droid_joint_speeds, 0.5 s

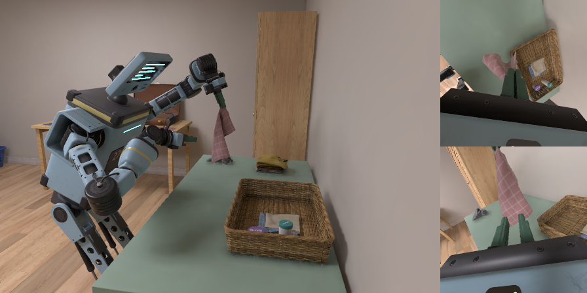R joints 83 44 -52 140 -140 48 40, 444 -25 309, 57 80 -19, 82 -58 1, 20. L joints 145 28 -82 85 96 -102 -68, 545 142 434, 38 0 -93, 75 -59 31, 2. Torso joints 424. Base. Camera 810 -1305 622, -18 95 -25, 98 19 1

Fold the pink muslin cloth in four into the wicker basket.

[0.00, 0.00, 0.00, 0.00, 0.00, 0.00, 0.00, 0.82, 0.00, 0.00, 0.00, 0.00, 0.00, 0.00, 0.00, 0.99, 0.000, 0.000, 0.000, 0.000]
